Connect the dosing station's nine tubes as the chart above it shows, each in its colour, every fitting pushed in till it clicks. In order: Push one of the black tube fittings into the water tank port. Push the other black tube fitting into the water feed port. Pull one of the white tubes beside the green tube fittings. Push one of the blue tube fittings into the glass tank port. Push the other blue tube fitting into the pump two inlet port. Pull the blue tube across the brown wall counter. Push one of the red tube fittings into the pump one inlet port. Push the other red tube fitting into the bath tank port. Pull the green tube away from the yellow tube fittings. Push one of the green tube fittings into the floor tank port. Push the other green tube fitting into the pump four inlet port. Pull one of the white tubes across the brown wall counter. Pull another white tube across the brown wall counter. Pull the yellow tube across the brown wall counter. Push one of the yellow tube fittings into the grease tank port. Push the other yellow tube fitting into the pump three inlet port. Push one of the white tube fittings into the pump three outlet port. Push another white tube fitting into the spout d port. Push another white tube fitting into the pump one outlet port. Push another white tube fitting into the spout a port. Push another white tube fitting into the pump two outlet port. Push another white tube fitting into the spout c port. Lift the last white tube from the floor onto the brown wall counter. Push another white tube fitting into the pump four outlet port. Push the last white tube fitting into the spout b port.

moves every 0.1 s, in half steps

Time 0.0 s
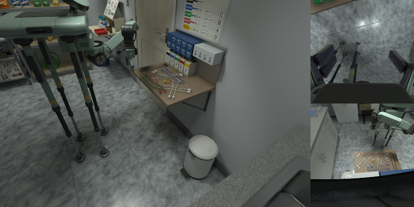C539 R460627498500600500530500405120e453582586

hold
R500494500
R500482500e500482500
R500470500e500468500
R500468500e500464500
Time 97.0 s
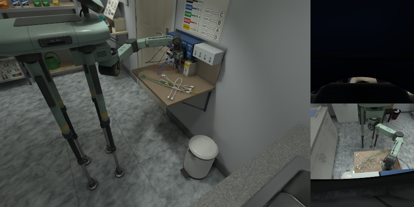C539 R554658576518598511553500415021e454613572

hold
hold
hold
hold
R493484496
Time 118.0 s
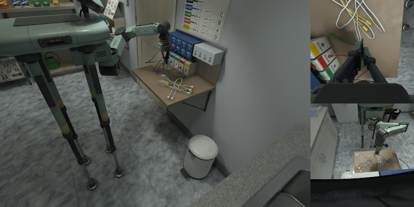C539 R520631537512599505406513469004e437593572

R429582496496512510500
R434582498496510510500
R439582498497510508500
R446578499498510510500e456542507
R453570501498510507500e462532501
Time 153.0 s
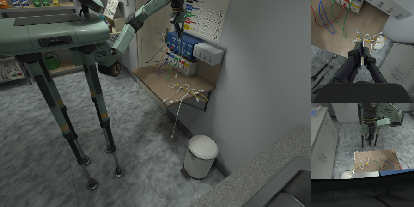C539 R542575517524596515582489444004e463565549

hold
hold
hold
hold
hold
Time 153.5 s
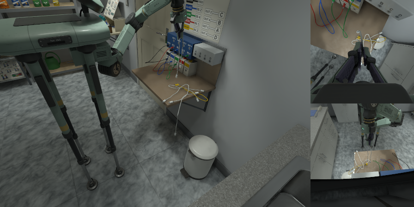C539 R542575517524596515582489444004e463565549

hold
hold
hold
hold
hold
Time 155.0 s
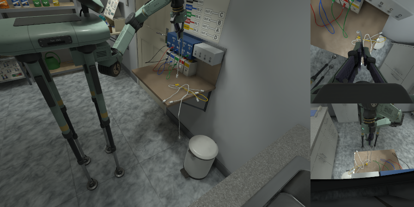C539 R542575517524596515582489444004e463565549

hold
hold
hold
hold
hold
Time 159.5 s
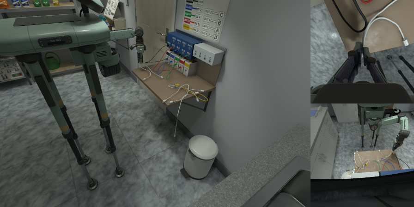C539 R469652580501600501528501404004e381601561

R481570532499492501500
R484558527499494501500
R487550521499494501500
R491540514
R493532510501496501500e496508499
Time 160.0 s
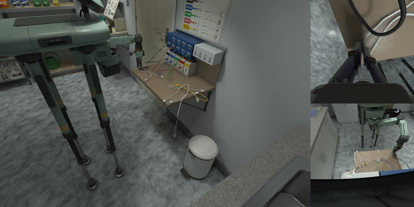C539 R466664585500600500532500405004e379609561

R496520507
R499512504
hold
hold
hold
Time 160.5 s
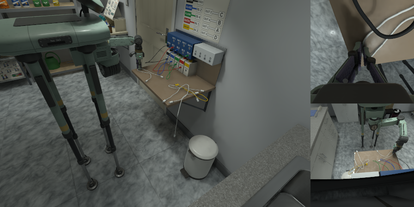C539 R466667586500600501533501406004e379610561

hold
hold
hold
hold
hold
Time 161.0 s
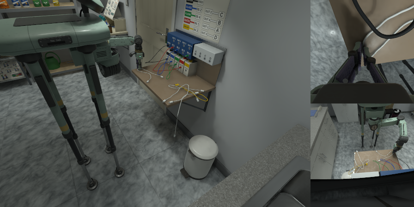C539 R466667586500600501533501406004e379610561

R500500500500500500516
hold
hold
hold
hold
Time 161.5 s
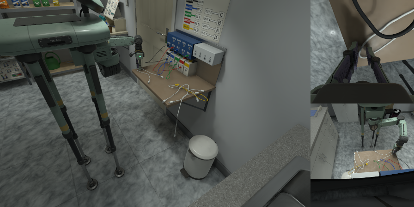C539 R466667586500600501533501406020e379610561

hold
hold
hold
hold
hold
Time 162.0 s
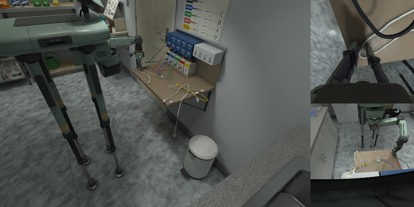C539 R466667586500600501533501406020e379610561

R500480500
R501458496500500500540
R509440486500498500540
R519436473499496501540e514462503
R537442450500494500540e524458507
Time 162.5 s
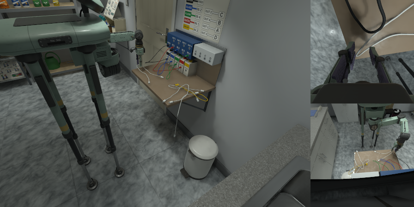C539 R468655582500600501535501406039e380604561

R550458428500494500535e535462513
R560474413500492500500e546470519
R562488409499492501500e552474522
R563494407497492500500e561476522
R565496409499492499500e566474522
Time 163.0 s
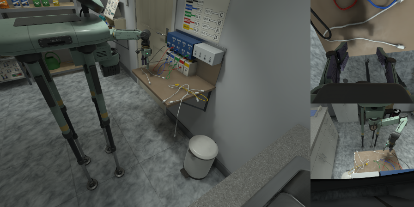C539 R484650559500600501542501409070e393596566

R563496410499492499500e573474521
R563496407499492499500e582474518
R565498406499492499500e589472514
R566498407499492499500e596478512
R565498409499492499500e606504517
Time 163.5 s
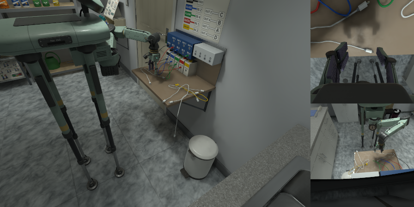C539 R500649535500600501548501412070e415588570

R563498410499492499500e612512511
R565500409499492499500e610494499
R566500410500492500500e616498493
R565498409500492500500e620514489
R565500409499492499500e616510479
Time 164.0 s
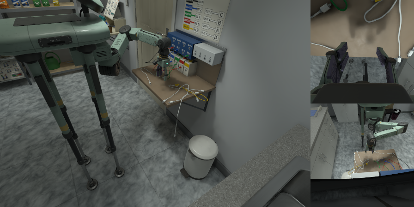C539 R517649511499600501555501416070e446589569

R565500409499492499500e606490466
R565498409499492499500e605488456
R566500410499492499500e608516456
R565500412499492499500e604522452
R565500409499492499500
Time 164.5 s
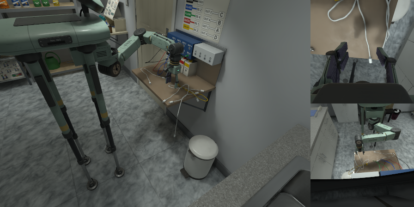C539 R534649487499600500561501421070e475591558

R563500410500492497500
R563500413500492497500
R560500419500492497500e570494429
R547500437e549490441
R533498454499496499500e534494455
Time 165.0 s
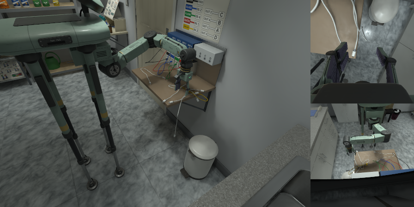C539 R548649466499600501566501425070e494590540

R516498479e516502482
R506498494
hold
hold
R499506493506496497466
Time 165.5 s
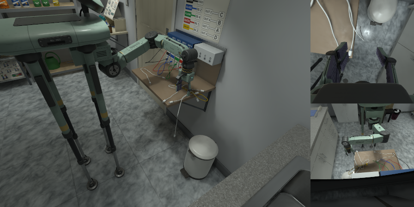C539 R549648465500600501567500425070e496590537

R496514484513490493500
R493522473523482489500e526498461
R491528465528476486500e537504444
R489534457533474488500e543496424
R489534457536474488500e542484409
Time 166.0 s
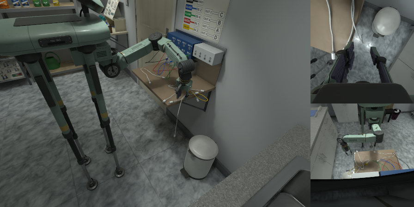C539 R547655456507597524580509440036e503589526

R488534456537476489500e541488399
R486538457535476491500e539502394
R489548463533478493500e532508399
R492560474527482496500e525516414
R496572496517490497500e519530454
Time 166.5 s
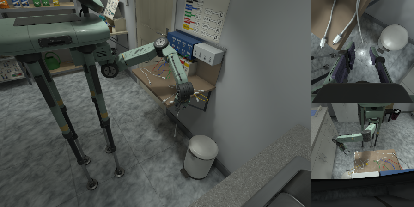C539 R544668448506585552590518460036e512589500

R498578516e513536493
R500566523e507530513
R501542518e503518514
R500522508
hold
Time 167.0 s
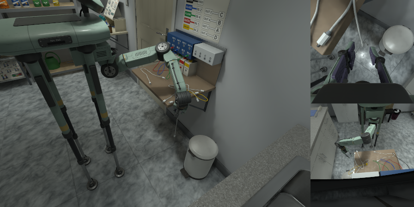C539 R544680452506585553590518461036e514596499

hold
hold
hold
R500510508499494496490
R500520514499488493500
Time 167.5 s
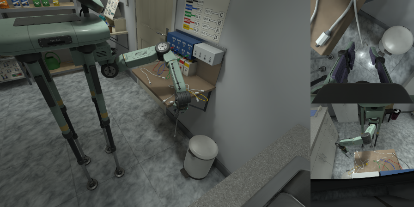C539 R544682453506585552592516463034e514596500

R500530520499484490500
R501536521499482490500
R501538524499486493500
R503538525e500512514
R503534523500498497500
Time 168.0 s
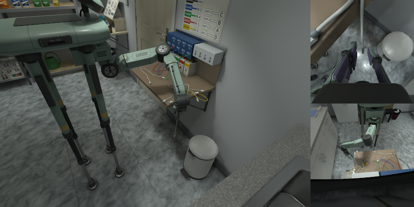C539 R545691459506585552596510473026e514601504

R501530518
R500520511
hold
hold
hold
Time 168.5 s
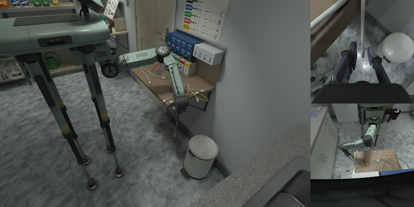C539 R545694461506585552596509473026e514602505

R500500500500500500474
hold
hold
hold
hold
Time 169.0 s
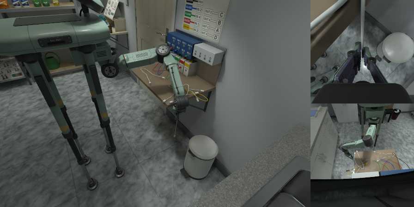C539 R545694461506585552596509473003e514602505

hold
hold
hold
hold
hold
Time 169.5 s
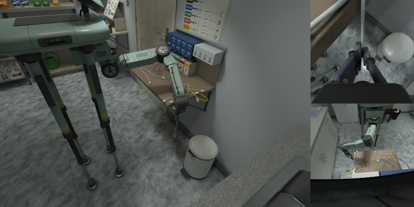C539 R545694461506585552596509473002e514602505

R496480496496504501500
R492458489491506503500
R487438484489508503500e484458521
R483428483487510504500
R482420487487512504500
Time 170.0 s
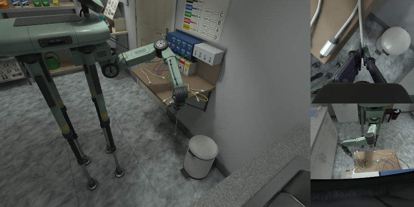C539 R542680457508589544594509466002e511595510

R480422497486510505500
R479424512484510504500
R480432528483512503500e462488579
R481438546482512501500e451496596
R484448558480510500500
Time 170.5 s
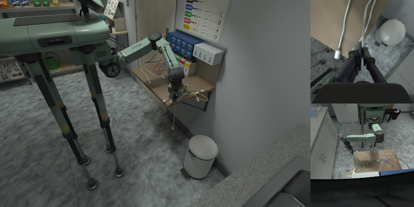C539 R537662464510595529589504455002e502588527

R484450563480510500500
R484448563480512500500
R488448559480512503500
R492444561482512501500
R496442557487512501500e436500554
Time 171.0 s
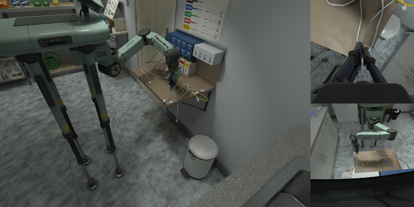C539 R534648480512599510584495446002e483589550

R499440554494510500500e446488536
R505436551501508499500
R509432550506508497500
R514434545506508497500
R516432543506506497500
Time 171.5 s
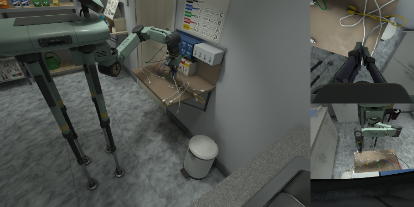C539 R536631493515598510579494439002e472585557

R516428540506506497500e480474500
R515426536506508497500e482470496
R515424533504508496500e485472493
R518424530504506496500e490474490
R518424524506506497500e497472486
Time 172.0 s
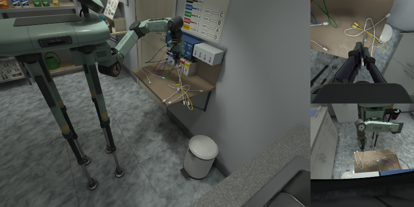C539 R540611501518597513575494434002e468579556

R517420520506508497500e499468482
R517420514504508496500
R517420512506508494500
R518420510506508494500
R517418509504508496500
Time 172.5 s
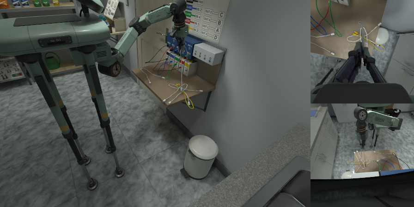C539 R545590505523596515570495428002e469571550

R515418507504506496500e505464468
R517420506504506496500e509468466
R514432503504506496500e517482472
R510452504503506497500e519494482
R507476504e513500490
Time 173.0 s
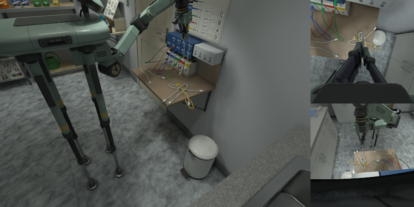C539 R548573506526595516565495424002e472565543

R501492501
R500500500
hold
hold
hold
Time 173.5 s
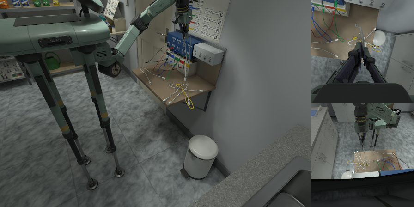C539 R548573506526595516565495425002e473565542

hold
hold
hold
hold
hold
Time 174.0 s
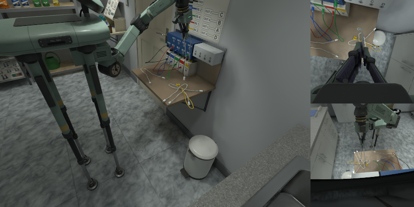C539 R548573506526595516565495425002e473565542

hold
hold
hold
hold
hold
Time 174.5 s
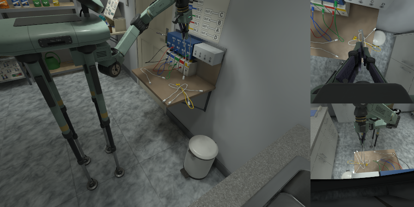C539 R548573506526595516565495425002e473565542

hold
hold
hold
hold
hold
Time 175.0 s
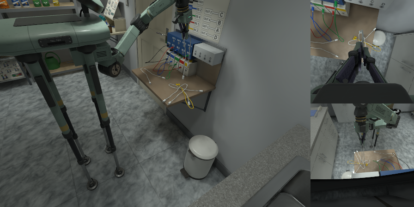C539 R548573506526595516565495425002e473565542

hold
hold
hold
hold
hold
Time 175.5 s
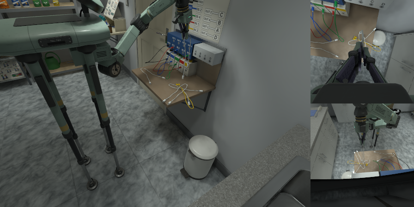C539 R548573506526595516565495425002e473565542

hold
hold
hold
hold
hold
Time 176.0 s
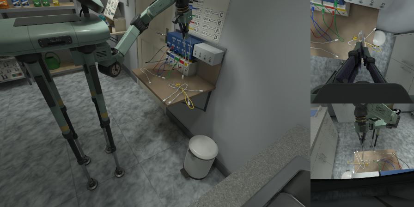C539 R548573506526595516565495425002e473565542

hold
R496500499501502501500
R492502497501504501500
R489504494500506503500
R482508493499510504500
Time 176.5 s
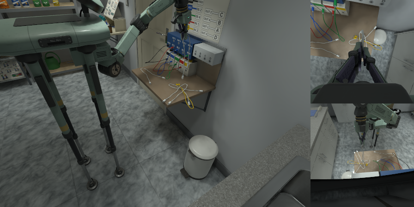C539 R546574505525596515563496422002e473566543

R476510490498512507500e489502511
R468512487498516507500e484498513
R462514484500520508500e483500514
R458520483500522511500e483504514
R454526481498524513500e484508515
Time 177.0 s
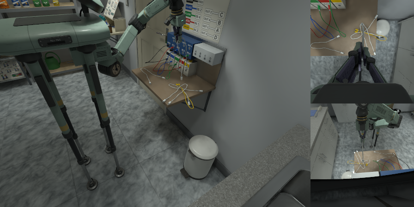C539 R537578502520597512549500413002e469566547

R451530481498524513500e486512520
R449534482500522511500e488518522
R451540487500518511500e490522524
R455544494498516510500e487528527
R456550504500512508500
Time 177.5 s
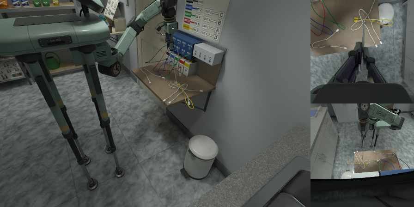C539 R524588499514599508533503406002e465571553

R456554512498508507500
R459556521500506506500
R460558533499502504500e444524538
R460560542499498504500e427518537
R458558555497496503500e423528539
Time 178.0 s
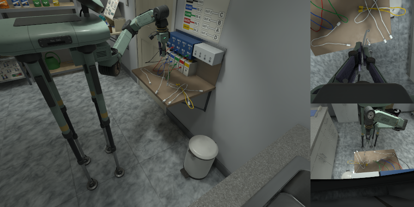C539 R513604506510599507531504405002e454579562

R457558562497496503500e413526534
R455560572499496504500e402526531
R452558574499494504500e394520523
R452558577497494503500e398526516
R452558580499494504500e392518507
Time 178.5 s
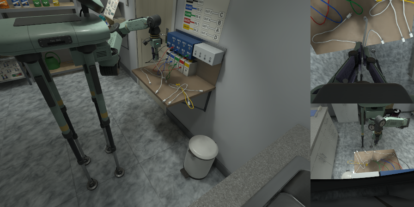C539 R502619526507600505535502406002e429586570

R454562581499496504500e402526503
R455562577499496504500e408524497
R457568576497494503500e414526492
R460568573497494503500e425532492
R462572570499494504500e439548498
